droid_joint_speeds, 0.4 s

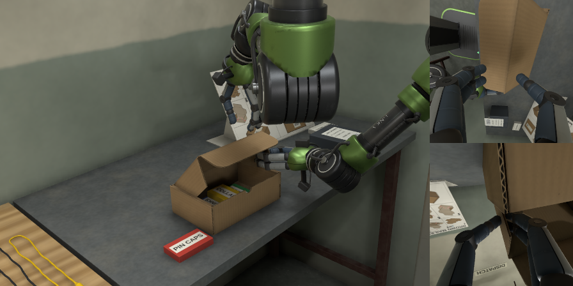R joints -46 -5 49 -104 -68 44, 458 -54 107, 92 36 -13, -36 93 3, 0, tips 0 -7 144, 12 7 146, -12 8 146. L joints -35 -5 109 -25 -74 -139, 427 27 230, -4 0 -100, 100 9 -4, 51, tips 0 35 146, 12 -34 147, -12 -34 147. Torso joints 827. Base. Camera -328 653 575, 75 -54 -38, -60 -80 -5

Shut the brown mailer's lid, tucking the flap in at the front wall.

[0.00, 0.00, 0.00, 0.00, 0.00, 0.00, 1.00, 0.000, 0.000, 0.000, 0.000, 0.000, 0.000, 0.000, 0.000, 0.000, 0.00, -0.01, -0.11, -0.01, 0.10, 0.04, 0.59, 0.000, 0.000, 0.000, 0.000, 0.000, 0.000, 0.000, 0.000, 0.000, 0.000, 0.000, 0.000, 0.000]
